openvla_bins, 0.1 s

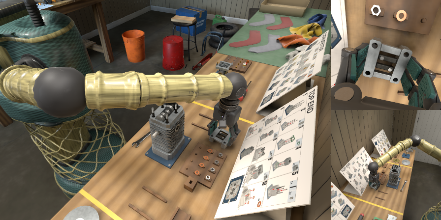R 222 97 808, 4 75 66, -76 -41 51, 72. Base. Camera 655, -4 -75 -66

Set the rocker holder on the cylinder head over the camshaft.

123 115 116 128 127 127 152 128 128 128
